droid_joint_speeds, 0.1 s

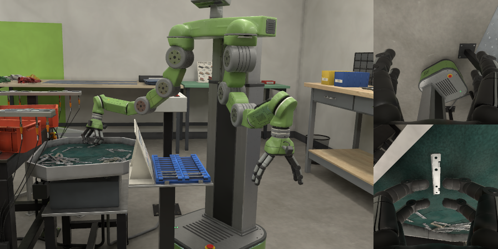R joints 67 23 18 54 162 115 -32, 365 -639 11, 32 11 -94, -32 95 0, 18, tips 18 -17 131, 18 18 131, -18 18 131, -18 -18 131. L joints 64 -26 78 59 58 -145 140, 245 539 114, 0 0 -100, 83 -56 0, 126, tips 18 74 147, 18 -74 147, -18 -74 147, -18 74 147. Torso joints 533. Base. Camera 1234 1228 514, -63 -75 -18, -77 64 2

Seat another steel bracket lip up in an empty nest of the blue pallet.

[-0.01, 0.08, -0.08, -0.09, 0.06, -0.13, 0.05, 0.91, 0.000, 0.011, 0.000, 0.000, -0.020, 0.000, 0.000, -0.014, -0.002, 0.000, 0.020, 0.000, -0.01, 0.00, 0.00, 0.01, 0.00, 0.00, 0.00, 0.00, 0.000, 0.000, 0.000, 0.000, 0.000, 0.000, 0.000, 0.000, 0.000, 0.000, 0.000, 0.000, 0.001, 0.000, 0.000, 0.00]
